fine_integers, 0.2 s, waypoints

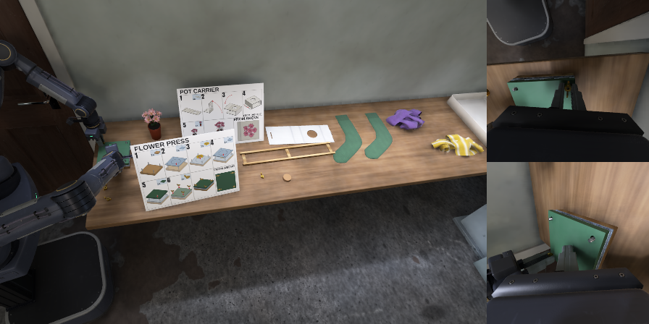R 490 214 57, -1 75 -66, 1 -66 -75, 0. L 440 304 60, 0 0 -100, 35 94 0, 13. Base. Camera 615 -766 1172, 30 53 -79, 92 -38 9
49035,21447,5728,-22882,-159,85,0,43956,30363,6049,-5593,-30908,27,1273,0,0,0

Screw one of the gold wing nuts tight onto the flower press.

48959,21459,5488,-22921,-162,107,3,43948,30358,6054,-6116,-30804,34,4274,6,-7,-2
